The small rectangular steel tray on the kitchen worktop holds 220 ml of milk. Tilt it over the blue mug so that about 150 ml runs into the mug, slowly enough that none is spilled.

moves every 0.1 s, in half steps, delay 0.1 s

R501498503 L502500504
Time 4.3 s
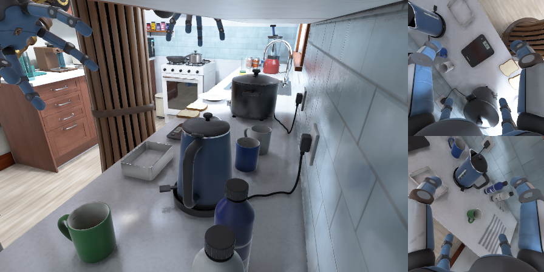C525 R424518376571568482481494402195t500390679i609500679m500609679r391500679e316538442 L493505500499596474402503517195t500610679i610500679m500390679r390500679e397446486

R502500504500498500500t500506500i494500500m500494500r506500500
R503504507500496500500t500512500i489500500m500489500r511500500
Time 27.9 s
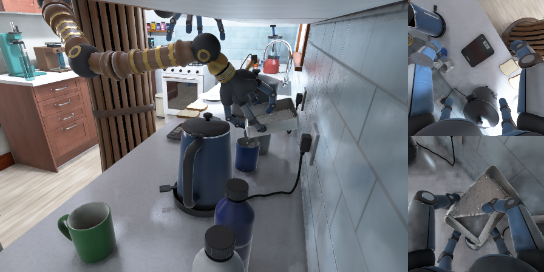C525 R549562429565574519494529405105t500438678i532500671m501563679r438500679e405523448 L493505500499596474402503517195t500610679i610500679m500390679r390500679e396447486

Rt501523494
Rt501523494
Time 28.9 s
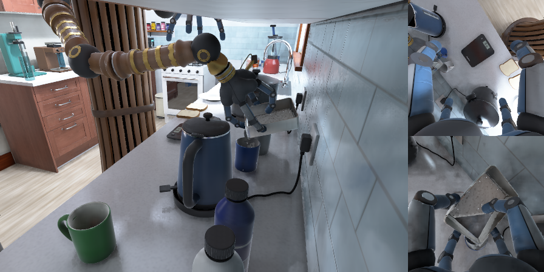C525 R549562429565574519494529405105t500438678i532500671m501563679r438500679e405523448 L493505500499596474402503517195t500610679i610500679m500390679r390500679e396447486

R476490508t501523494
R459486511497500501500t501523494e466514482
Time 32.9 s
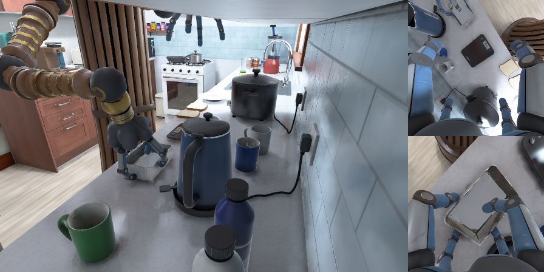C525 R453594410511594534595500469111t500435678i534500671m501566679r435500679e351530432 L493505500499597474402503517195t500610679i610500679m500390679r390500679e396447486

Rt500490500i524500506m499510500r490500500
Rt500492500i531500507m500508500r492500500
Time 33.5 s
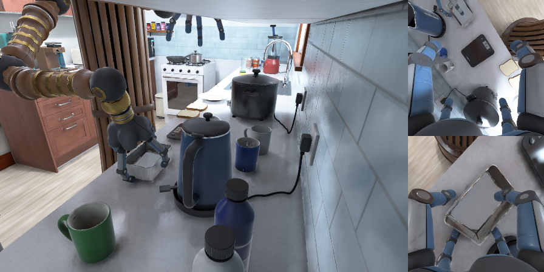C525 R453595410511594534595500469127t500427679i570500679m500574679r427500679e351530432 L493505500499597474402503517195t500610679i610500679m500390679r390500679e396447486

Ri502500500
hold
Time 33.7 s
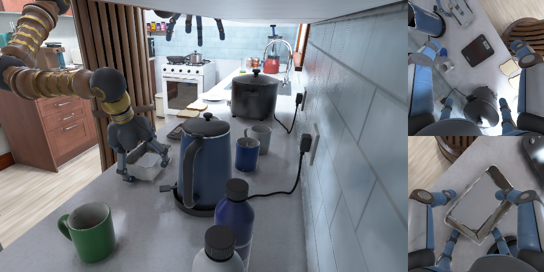C525 R453595410511594534595500469127t500427679i572500679m500573679r427500679e351530432 L493505500499597474402503517195t500610679i610500679m500390679r390500679e396447486

Ri501500500
hold
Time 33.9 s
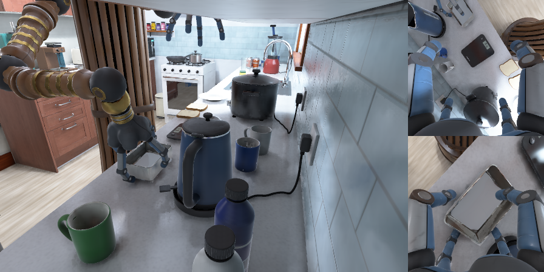C525 R453595410511594534595500469127t500427679i572500679m500573679r427500679e351530432 L493505500499597474402503517195t500610679i610500679m500390679r390500679e396447486

hold
hold
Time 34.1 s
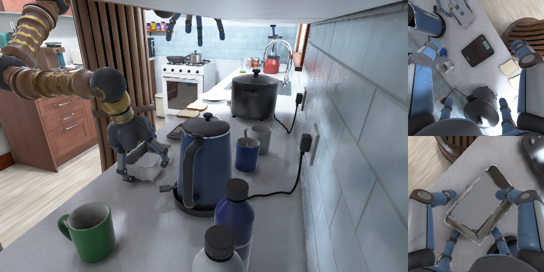C525 R453595410511594534595500469127t500427679i572500679m500573679r427500679e351530432 L493505500499597474402503517195t500610679i610500679m500390679r390500679e396447486

hold
R502500504
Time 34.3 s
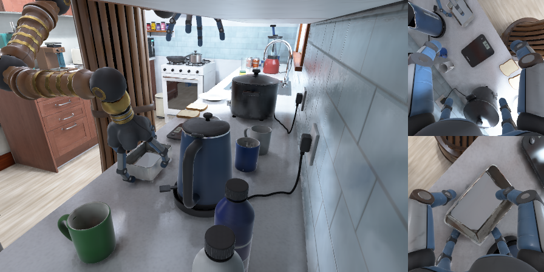C525 R453595410511594534595500469127t500427679i572500679m500573679r427500679e351530432 L493505500499597474402503517195t500610679i610500679m500390679r390500679e396447486

hold
R502498504
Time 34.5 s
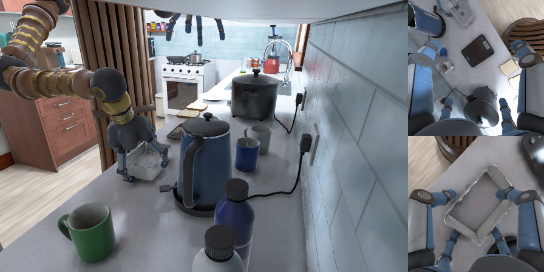C525 R453595410511594534595500469127t500427679i572500679m500573679r427500679e352530432 L493505500499597474402504517195t500610679i610500679m500390679r390500679e396447486

hold
hold
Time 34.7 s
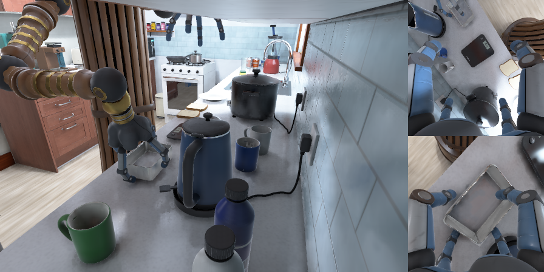C525 R454595410511594534595500469127t500427679i572500679m500573679r427500679e352530432 L493505500499597474402503517195t500610679i610500679m500390679r390500679e396447486

R500492500
R498480496
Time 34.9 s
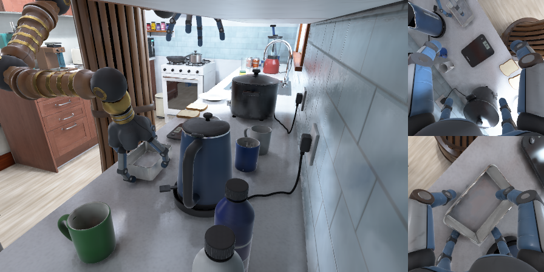C525 R454594410511594534595500469127t500427679i572500679m500573679r427500679e352530432 L493505500499597474402503517195t500610679i610500679m500390679r390500679e396447486

R494454487
R492430480
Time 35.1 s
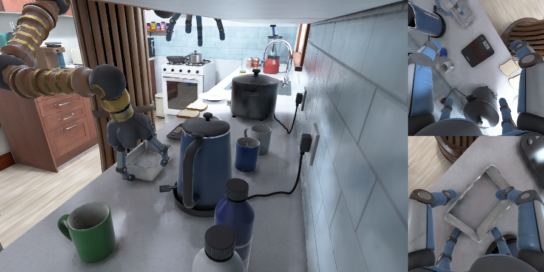C525 R453590408511594533595499469127t500427679i572500679m500573679r427500679e351529431 L493505500499597474402503517195t500610679i610500679m500390679r390500679e396447486

R486412478506500499500e498458477
R483406482512500496500t500497500i503500500m500503500r497500500e498458477
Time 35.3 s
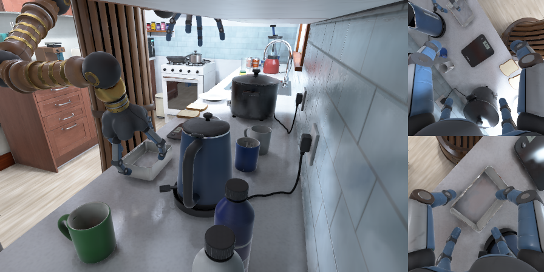C525 R452581406512593535595499469127t500427679i572500679m500573679r427500679e350524429 L493505500499597474402503517195t500610679i610500679m500390679r390500679e396447486

R479414488522500493500t500492500i509500500m500508500r491500500e497468483
R476426501530500491500t500487500i514500500m500514500r486500500e491470484
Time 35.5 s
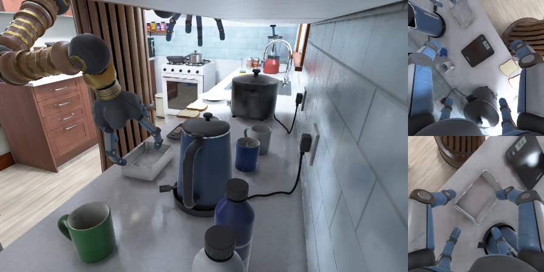C525 R449571404514590541595499469133t500424679i575500679m500576679r424500679e349521427 L493505500499597474402503517195t500610679i610500679m500390679r390500679e396447486

R471440514533500491500t500484500i517500500m500516500r484500500e479466484
R468450522531498489500e471470486
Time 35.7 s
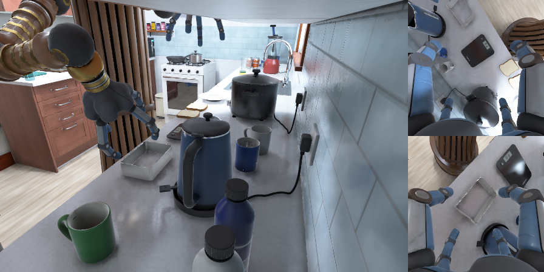C525 R446564405518584551595499468153t500414679i586500679m500586679r414500679e346518425 L493505500499596474402503517195t500610679i610500679m500390679r390500679e396447486

R468462529525498491500e470488495
R472472532521500494500e472494498
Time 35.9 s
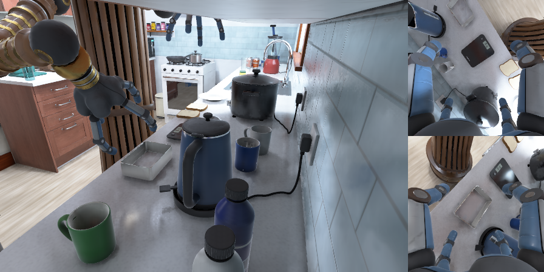C525 R443559408520578559595499469163t500408679i592500679m500591679r409500679e342516424 L493505500499597474402503517195t500610679i610500679m500390679r390500679e396447486

R483482525512500496500r499500500e481490497
R493492514506500499500e492486494
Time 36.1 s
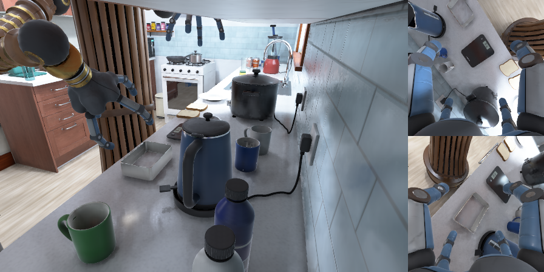C525 R440557411522575562595499468164t500408679i592500679m500591679r409500679e338515424 L493505500499596474402503517195t500610679i610500679m500390679r390500679e396446486

hold
L502500504
